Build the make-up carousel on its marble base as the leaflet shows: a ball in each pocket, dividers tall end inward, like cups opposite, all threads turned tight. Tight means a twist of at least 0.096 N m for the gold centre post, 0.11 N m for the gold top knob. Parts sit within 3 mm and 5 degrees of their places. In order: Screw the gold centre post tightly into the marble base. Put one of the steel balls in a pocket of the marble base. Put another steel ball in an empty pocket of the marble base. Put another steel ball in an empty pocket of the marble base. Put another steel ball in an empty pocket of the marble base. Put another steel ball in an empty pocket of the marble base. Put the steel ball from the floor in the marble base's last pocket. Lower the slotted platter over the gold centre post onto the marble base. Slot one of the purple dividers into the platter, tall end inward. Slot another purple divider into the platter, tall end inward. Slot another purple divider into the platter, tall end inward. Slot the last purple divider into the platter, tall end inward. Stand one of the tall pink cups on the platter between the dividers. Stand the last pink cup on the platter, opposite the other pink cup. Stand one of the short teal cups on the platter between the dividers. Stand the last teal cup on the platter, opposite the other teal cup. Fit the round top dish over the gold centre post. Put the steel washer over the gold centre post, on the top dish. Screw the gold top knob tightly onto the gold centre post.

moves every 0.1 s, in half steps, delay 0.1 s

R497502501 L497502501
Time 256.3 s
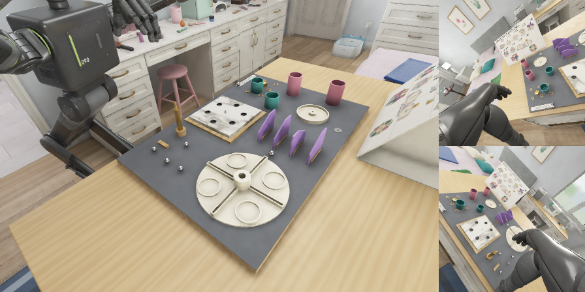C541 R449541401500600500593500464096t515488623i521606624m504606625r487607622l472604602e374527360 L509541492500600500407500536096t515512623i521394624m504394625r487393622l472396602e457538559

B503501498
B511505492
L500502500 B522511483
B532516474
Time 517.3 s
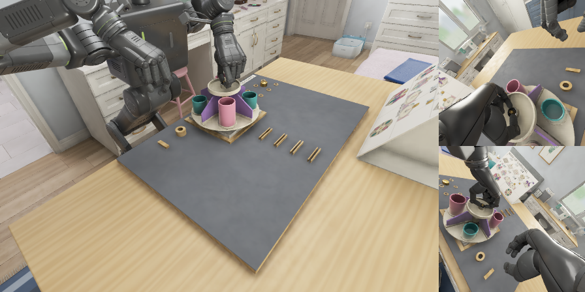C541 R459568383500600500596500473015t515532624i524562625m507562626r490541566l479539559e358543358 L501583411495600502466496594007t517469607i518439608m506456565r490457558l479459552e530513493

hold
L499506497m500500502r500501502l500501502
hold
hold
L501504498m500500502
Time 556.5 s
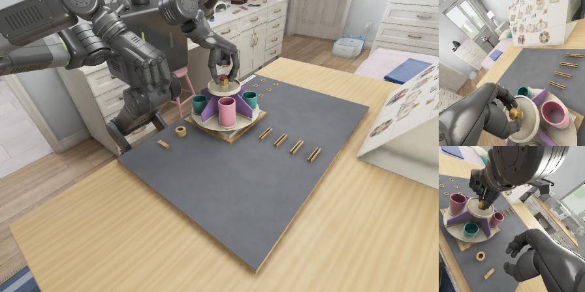C541 R458569383500600500596500473015t515532624i524562625m507562626r490541566l479539559e358543358 L502577412500600500409500459024t515476624i524436625m507437625r490460566l479461559e507511462

L500500496500554500500t500495499i500501499m499502499
L498502495500572500500t501487497i499504498m499506498r500500498l500500498
L497500496500582500500t501485497i499504498m499507498r500500497
L497500496500580500500t500487497i499505498l501500497
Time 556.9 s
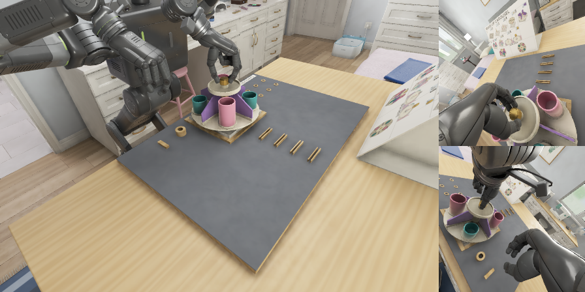C541 R458569383500600500596500473015t515532624i524562625m507562626r490541566l479539559e358543358 L502577411500600500400500497021t517474624i524438625m506438625r490460565l479461558e510509468

L500500496501562498500t498488497i499506498r500500497
L500500496501544498500i499507498r500500497l501499497
L498500495500532500500t496486496m500506498
L498500495500528500500t496484496i499508498r500500497l500500498
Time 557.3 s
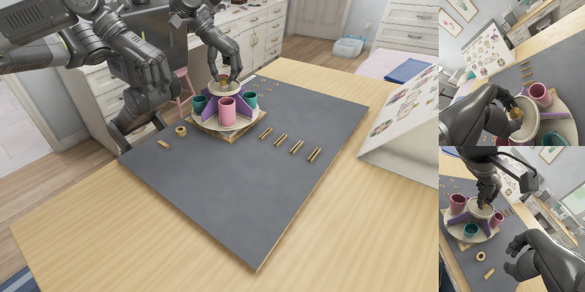C541 R458569383500600500596500473015t515532624i524562625m507562626r490541566l479539559e358543358 L502577411501600500407500536020t518473624i523437625m505439625r490460561l479461555e518509475

R495502497 L496502498500496500500t496483495i499509497m500507497r500499497l500500498
Ll500500498
Lt495484495r500499497l500499498
Lm501508496r500499498
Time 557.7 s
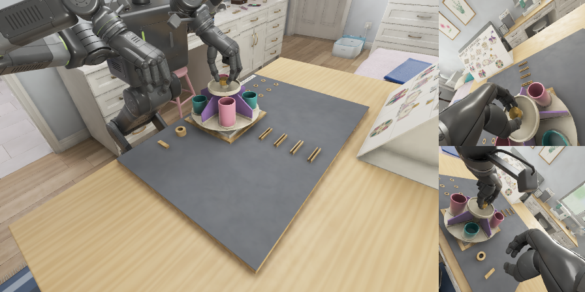C541 R458569383500600500596500473015t515532624i524562625m507562626r490541566l479539559e357543358 L501577411501600500407500537019t517472624i524437625m505438625r490459558l479460553e519510476

hold
L496502498500502500500
R497502496 L499500497500514500500m500509497r500499499l500499499
L499500497500524500500
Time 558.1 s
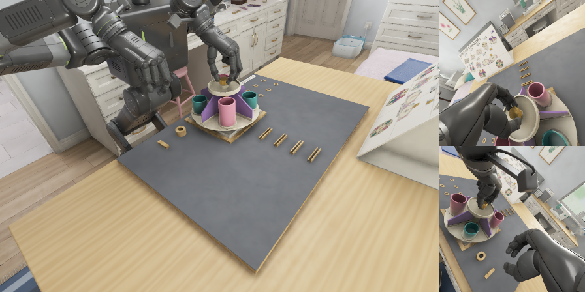C541 R458569383500600500596500473015t515532624i524562625m507562626r490541566l479539559e357543358 L501577411501600500407500538020t517472624i524437625m506437625r490459557l479460552e519510476

L499500497500520500500
L499502497500510500500
hold
hold
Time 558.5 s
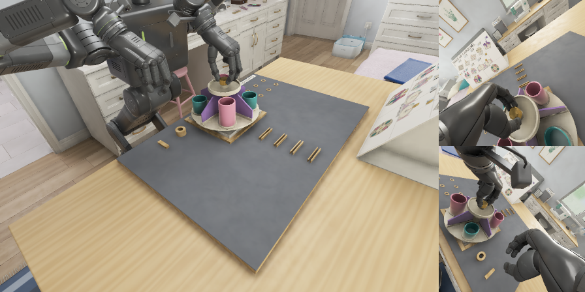C541 R458569383500600500596500473015t515532624i524562625m507562626r490541566l479539559e357543358 L501577411500600500412500547020t517472624i524437625m506438625r490458556l478459551e521511478

L499502497500490500500t496488497i499507499m500507498
L499502497500478500500t499496499i500502499m500502499
L499500497500472500500t500501500i500499500m500499500e510490529
L497502496500470500500t500501500m500499500
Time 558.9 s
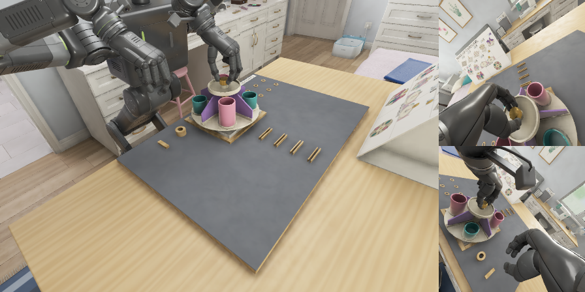C541 R458569383500600500596500473015t515532624i524562625m507562626r490541566l479539559e357543358 L501577411500600500409500541020t517473624i524437625m507438625r490458556l478459551e520510477

L499500497500470500500t500502500i500498500m500498500
L499500497500472500500t500502500i500497500m500498500
L500488496500482500500t500505500i500494500m500494500r500501501l500501501
L501472498501494498500t499504500m500494500r500503503l501502503
